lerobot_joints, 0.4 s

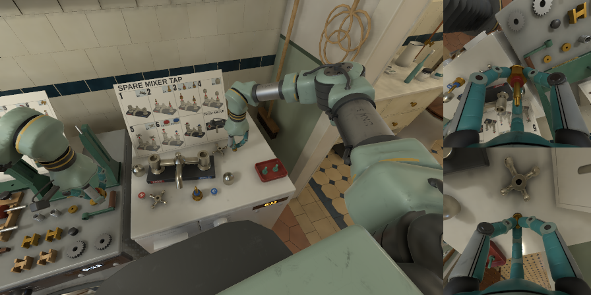R joints 89 38 -115 79 -107 76 -105, 562 -281 900, 0 0 -100, 56 -83 0, 3, tips 0 -9 146, 9 5 146, -8 5 146. L joints 81 44 -84 112 -133 113 116, 459 201 1005, 0 0 -100, 8 100 0, 24, tips 0 20 147, 18 -10 146, -17 -10 147. Torso joints 450. Base. Head -22 49. Camera 100 -30 1483, 61 -25 -75, -38 -93 0
{"right_j1.pos": 88.7, "right_j2.pos": 37.9, "right_j3.pos": -114.8, "right_j4.pos": 78.7, "right_j5.pos": -107.4, "right_j6.pos": 76.3, "right_j7.pos": -105.5, "right_grip.pos": 2, "right_thumb_x.pos": 0.0, "right_thumb_y.pos": -9.1, "right_thumb_z.pos": 146.1, "right_index_x.pos": 9.4, "right_index_y.pos": 5.3, "right_index_z.pos": 146.1, "right_middle_x.pos": -8.0, "right_middle_y.pos": 4.7, "right_middle_z.pos": 146.3, "left_j1.pos": 81.1, "left_j2.pos": 43.7, "left_j3.pos": -83.6, "left_j4.pos": 112.3, "left_j5.pos": -133.4, "left_j6.pos": 113.4, "left_j7.pos": 116.3, "left_grip.pos": 17, "left_thumb_x.pos": 0.0, "left_thumb_y.pos": 19.8, "left_thumb_z.pos": 146.6, "left_index_x.pos": 18.0, "left_index_y.pos": -10.2, "left_index_z.pos": 146.0, "left_middle_x.pos": -17.5, "left_middle_y.pos": -9.8, "left_middle_z.pos": 146.6, "t1.pos": 450.2, "forward.pos": 0.0, "left.pos": 0.0, "turn_left.pos": 0.0, "pan.pos": -22.2, "tilt.pos": 48.7}

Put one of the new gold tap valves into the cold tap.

{"right_j1.pos": 96.8, "right_j2.pos": 34.8, "right_j3.pos": -113.8, "right_j4.pos": 88.8, "right_j5.pos": -107.8, "right_j6.pos": 83.4, "right_j7.pos": -97.0, "right_grip.pos": 0, "right_thumb_x.pos": 0.0, "right_thumb_y.pos": -1.1, "right_thumb_z.pos": 142.1, "right_index_x.pos": -1.7, "right_index_y.pos": -0.8, "right_index_z.pos": 140.0, "right_middle_x.pos": 3.0, "right_middle_y.pos": -1.4, "right_middle_z.pos": 140.2, "left_j1.pos": 81.1, "left_j2.pos": 43.7, "left_j3.pos": -83.6, "left_j4.pos": 112.3, "left_j5.pos": -133.4, "left_j6.pos": 113.4, "left_j7.pos": 116.3, "left_grip.pos": 7, "left_thumb_x.pos": -1.0, "left_thumb_y.pos": 2.9, "left_thumb_z.pos": 138.6, "left_index_x.pos": 2.8, "left_index_y.pos": -0.2, "left_index_z.pos": 137.9, "left_middle_x.pos": 1.4, "left_middle_y.pos": 3.2, "left_middle_z.pos": 134.7, "t1.pos": 450.3, "forward.pos": 0.0, "left.pos": 0.0, "turn_left.pos": 0.0, "pan.pos": -22.1, "tilt.pos": 48.7}
